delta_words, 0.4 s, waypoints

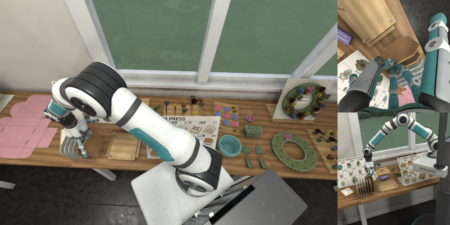R -451 744 357, 1 100 2, -100 1 1, 1, tips 0 -8 145, 106 -34 135, 6 7 147, -6 7 147, -104 -34 137. Base. Camera 942, 0 82 58, 100 0 0

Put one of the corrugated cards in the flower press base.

R right 51 up 42 near 72 tipaway 12 ccw 11 tipright 6 close 1t500513493i494502505m490489491r510489491l504501503 B500500500
